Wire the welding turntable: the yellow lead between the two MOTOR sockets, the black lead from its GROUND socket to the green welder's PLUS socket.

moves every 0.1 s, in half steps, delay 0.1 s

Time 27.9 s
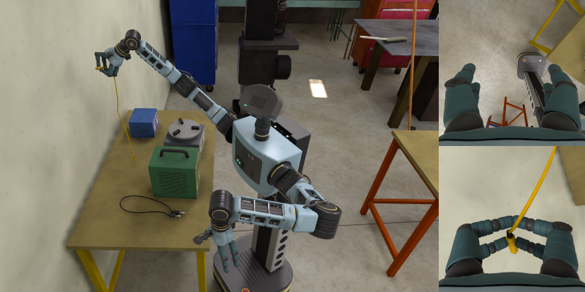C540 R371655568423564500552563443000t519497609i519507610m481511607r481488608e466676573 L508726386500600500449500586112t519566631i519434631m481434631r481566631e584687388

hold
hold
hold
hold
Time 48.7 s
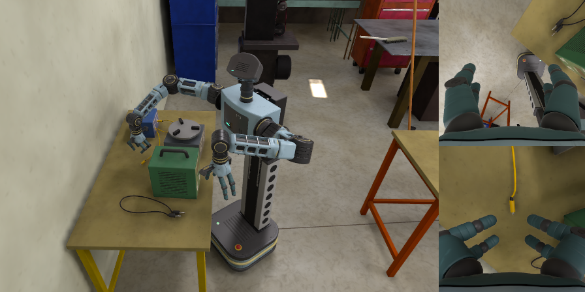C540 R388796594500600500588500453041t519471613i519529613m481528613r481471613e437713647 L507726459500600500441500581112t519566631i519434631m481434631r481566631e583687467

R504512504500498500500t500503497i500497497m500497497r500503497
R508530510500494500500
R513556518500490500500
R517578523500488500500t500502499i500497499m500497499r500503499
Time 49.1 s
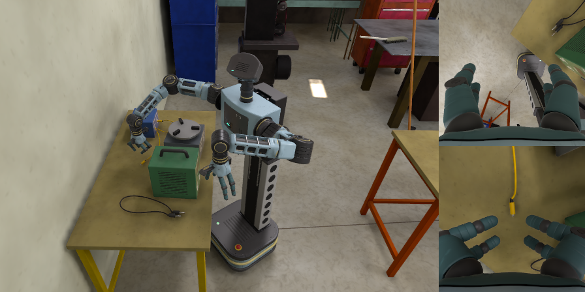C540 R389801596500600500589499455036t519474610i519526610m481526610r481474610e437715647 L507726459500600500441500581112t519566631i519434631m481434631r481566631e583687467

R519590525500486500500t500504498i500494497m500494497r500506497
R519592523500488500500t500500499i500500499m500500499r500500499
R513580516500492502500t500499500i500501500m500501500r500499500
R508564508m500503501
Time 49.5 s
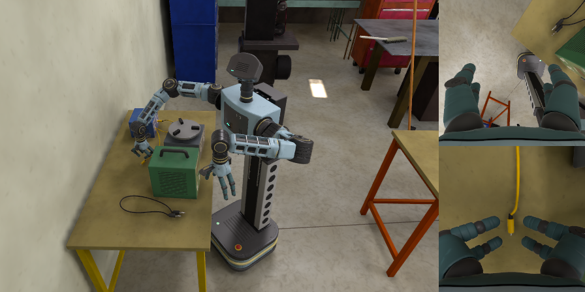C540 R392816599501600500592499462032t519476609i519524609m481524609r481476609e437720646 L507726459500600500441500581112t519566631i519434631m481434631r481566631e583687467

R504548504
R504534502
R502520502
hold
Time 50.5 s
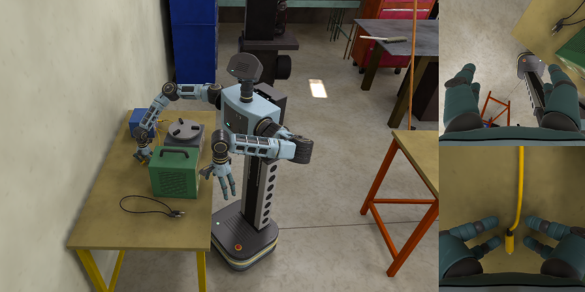C540 R392823600500600500593500462030t519477609i519524610m481523609r481476610e436724644 L507726459500600500441500581112t519566631i519434631m481434631r481566631e583687467

R502504502t500505500i500494500m500495500r500506500
Rt500505500i500495500m500495500
Rt500505500i500495500m500495500r500505500
Rt500505500i500495500m500495500r500505500
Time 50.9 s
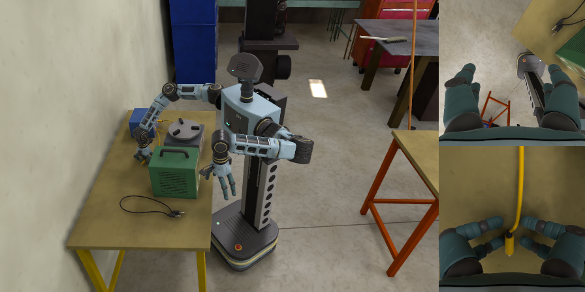C540 R392824600500600500593500462019t519483609i519518609m481518609r481482609e436724644 L508726459500600500441500581112t519566631i519434631m481434631r481566631e582687467

Rt500505500i500495500m500495500r500505500
Rt500505500i500495500m500495500r500505500
Rt500505500i500495500m500497500r500501500
Rt500505500i500495500m500501500r500499500
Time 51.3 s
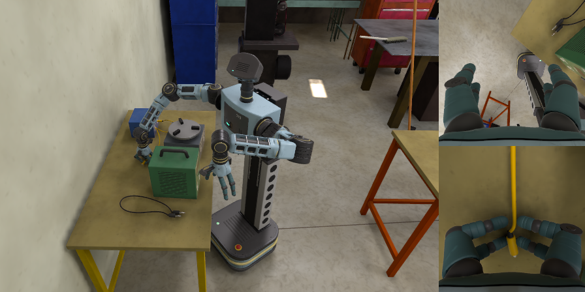C540 R392824600500600500593500462008t519489609i519513609m481513609r481486609e436724644 L507726459500600500441500581112t519566631i519434631m481434631r481566631e582687467

Rt500505500i500495500
Rt500505500i500495500m500501500
Rt500501499i500499499m500499499r500501499
Rt500505496i500492494m500491495r500509495
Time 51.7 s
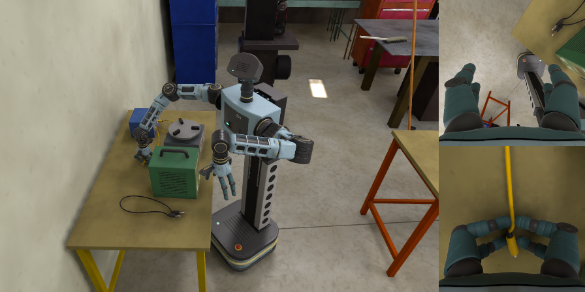C540 R392824600500600500593500462002t519493610i519511610m481514609r481485609e436724644 L508726459500600500441500581112t519566631i519434631m481434631r481566631e582687467

R502500502t500509492i500485488m500485489r500515489
R502486502t500512489i500481484m500482485r500519485
R502470502m500483486
R502450502m500484487r500517486
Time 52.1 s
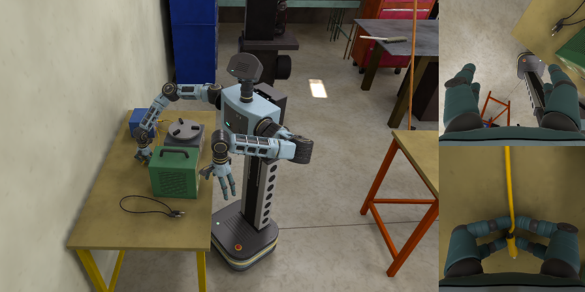C540 R392823600500600500593500462001t519493609i519510609m481511608r481487608e436723645 L507726459500600500441500581112t519566631i519434631m481434631r481566631e582687467

R502438502
R502438502
R502446502
R502464500
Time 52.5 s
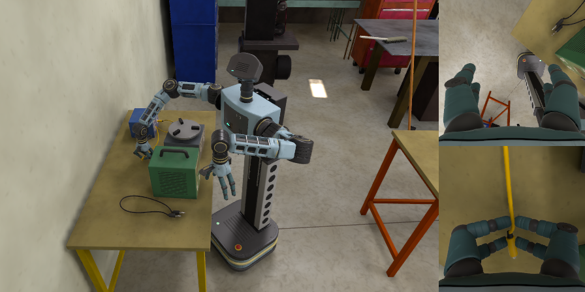C540 R392814600500600500593500462001t519493609i519510609m481511608r481487608e438719649 L507726459500600500441500581112t519566631i519434631m481434631r481566631e583687467

hold
hold
hold
hold
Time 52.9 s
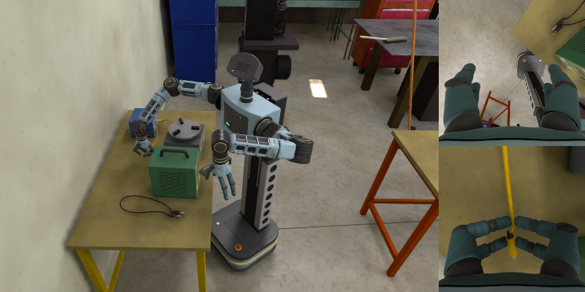C540 R392811600500600500593500462001t519493609i519510609m481511608r481487608e438718650 L507726459500600500441500581112t519566631i519434631m481434631r481566631e582687467

R507486520500504500500
R514472542500508500500
R523452571500514500500
R532438595500518500500
R536428609500522498500
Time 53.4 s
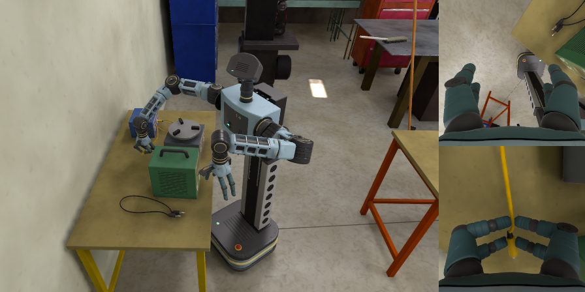C540 R394805607500600500590500457001t519493609i519510609m481511608r481487608e443717660 L507726459500600500441500581112t519566631i519434631m481434631r481566631e583687467

R538424615500524498500
R539422617500524498500
R539422617502524498500i500482485
R539422617502524498500
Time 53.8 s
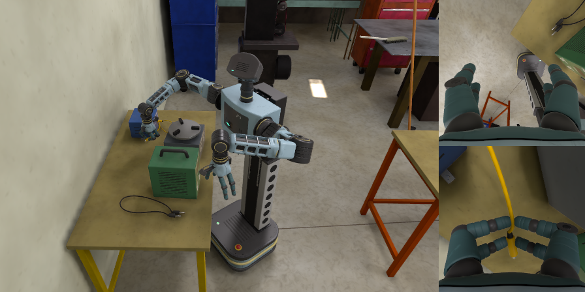C540 R400793626500600499584500446001t519493609i519510609m481511608r481487608e458718677 L507726459500600500441500581112t519566631i519434631m481434631r481566631e582687467

R539420617502524498500
R541422619502524498500
R538424615502524500500e579524537
R534436599502520500500e565524526
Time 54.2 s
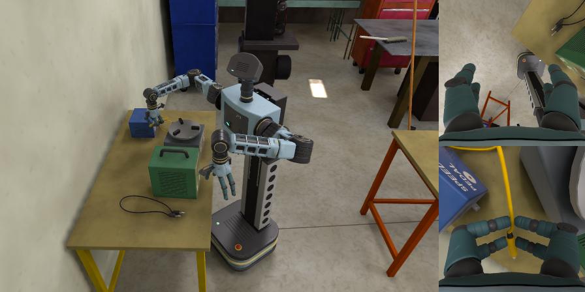C540 R406780646500600499576500435001t519493609i519510609m481511608r481487608e473722686 L507726459500600500441500581112t519566631i519434631m481434631r481566631e582687467

R527450577502516498500
R518468547
R509484524
hold
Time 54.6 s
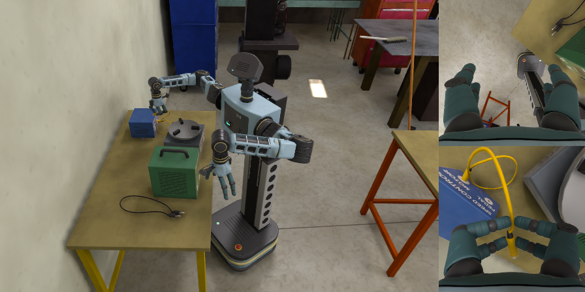C540 R410772658500600500570500428001t519493609i519510609m481511608r481487608e479725688 L507726459500600500441500581112t519566631i519434631m481434631r481566631e582686467

hold
hold
B500500499
B498503493
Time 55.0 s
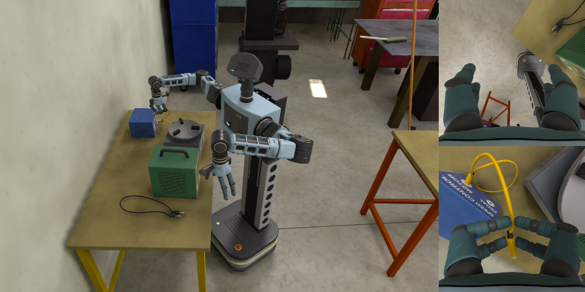C540 R410772658501600500570500428001t519493609i519510608m481511608r481487608e479725689 L507726459500600500441500581112t519566631i519434631m481434631r481566631e582686467

B495508480
B492513465
B489518453
B486522443
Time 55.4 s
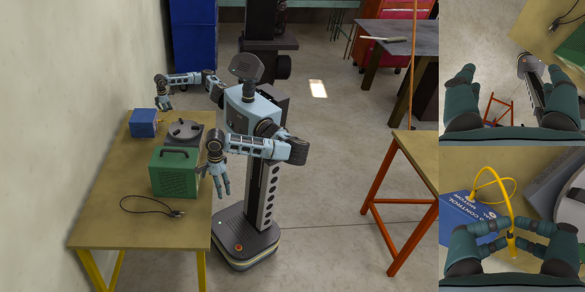C540 R423772669501600500562499422001t519493609i519510608m481511608r481487608e495725692 L501726462500600500450500586112t519566631i519434631m481434631r481566631e577687462

B484525434
B483527429
B483528428
B484527430
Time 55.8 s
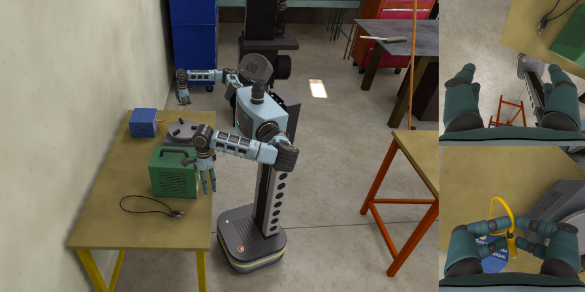C540 R456772688501600500545499411001t519493609i519510608m481511608r481487608e531725696 L489726469500600500469500595112t519566631i519434631m481434631r481566631e562686454

B485525434
B487523441
B489519450
B491514462
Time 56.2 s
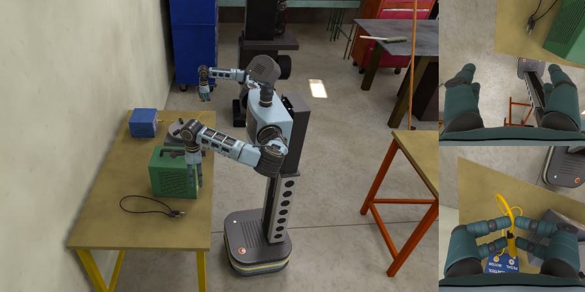C540 R486772698501600500528500404001t519493609i519510608m481511608r481487608e562725693 L479726477500600500487500599112t519566631i519434631m481434631r481566631e548686449

B494509476
hold
hold
hold
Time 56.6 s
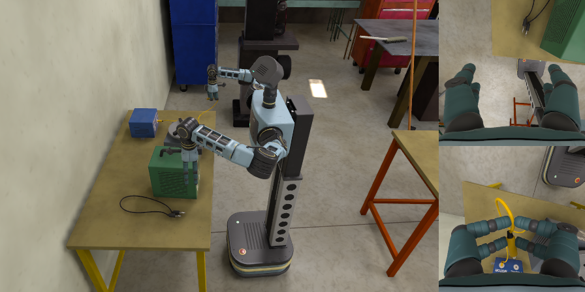C540 R494772700500600500524500403001t519493609i519510608m481511608r481487608e569725691 L477726479500600500491500600112t519566631i519434631m481434631r481566631e545686448

hold
hold
hold
hold
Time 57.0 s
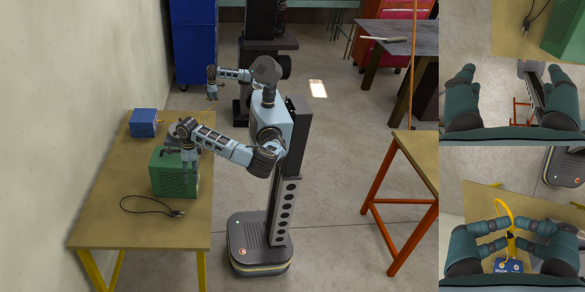C540 R493772700501600500524500403001t519493609i519510608m481511608r481487608e569725691 L477726480500600500491500600112t519566631i519434631m481434631r481566631e545686448

hold
hold
hold
hold
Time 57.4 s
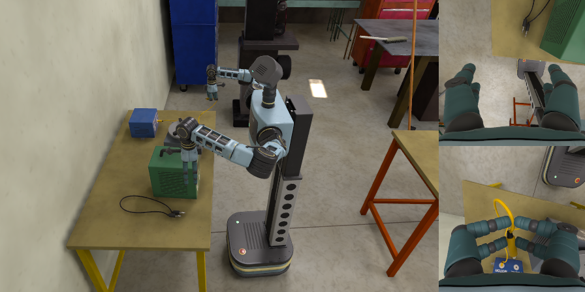C540 R493772700501600500524500403001t519493609i519510608m481511608r481487608e569725691 L476726480500600500491500600112t519566631i519434631m481434631r481566631e545686448

hold
hold
hold
R505508480500504498500
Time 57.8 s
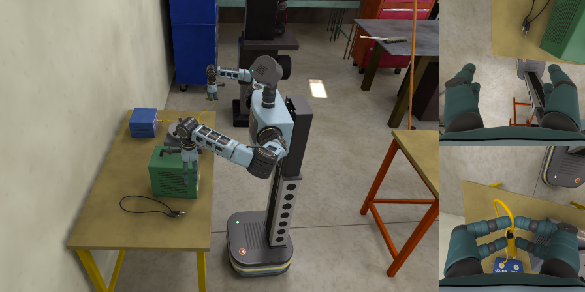C540 R493772700501600500524500403001t519493609i519510608m481511608r481487608e569725691 L477726479500600500491500600112t519566631i519434631m481434631r481566631e545686448

R508520458500510496500
R515534425500518494500
R518546401500524492500e504504498
R522554385500526490500
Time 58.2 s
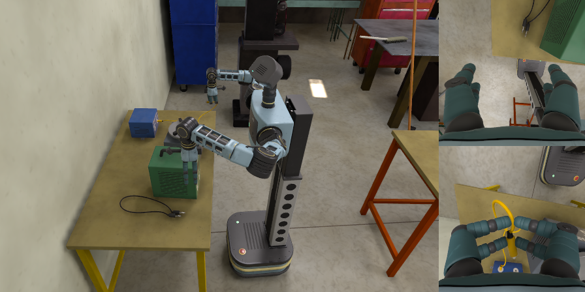C540 R495777690504600500515499401001t519493609i519510608m481511608r481487608e570725691 L476726480500600500491500600112t519566631i519434631m481434631r481566631e545686448

R523558377500528490500
R523560375498530488500
R523560373498530488500e462496507
R523560373498530488500
